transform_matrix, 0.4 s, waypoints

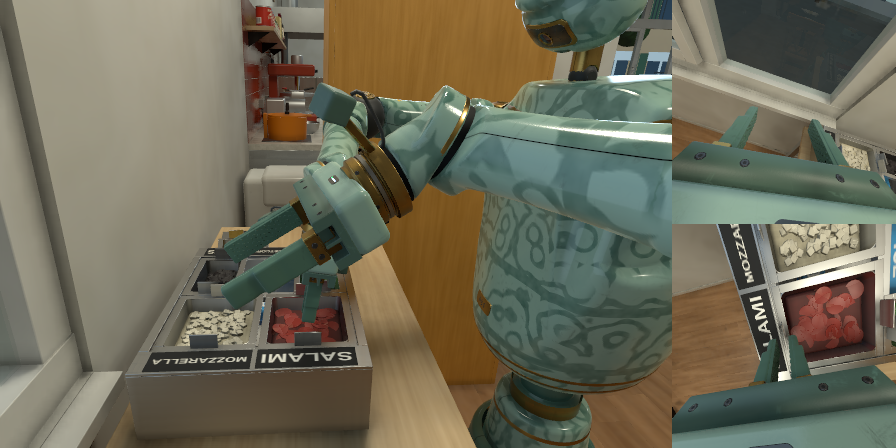R 461 74 188, 16 1 -99, 6 -100 0, 15. L 509 321 383, 85 17 -50, 20 -98 1, 72. Base. Camera 437 643 541, -3 -94 -34, -100 2 2
right matrix: 0.985 0.059 0.160 0.461 0.059 -0.998 0.005 0.074 0.160 0.004 -0.987 0.188; gripper: 0.015
left matrix: 0.491 0.197 0.848 0.509 0.108 -0.980 0.165 0.321 0.864 0.010 -0.503 0.383; gripper: 0.072
base: 0.000 0.000 0.000

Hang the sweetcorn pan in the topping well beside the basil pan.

right matrix: 0.985 0.059 0.160 0.460 0.059 -0.998 0.006 0.074 0.160 0.004 -0.987 0.188
left matrix: 0.491 0.197 0.849 0.509 0.107 -0.980 0.166 0.321 0.864 0.010 -0.503 0.383
base: 0.009 -0.051 0.085
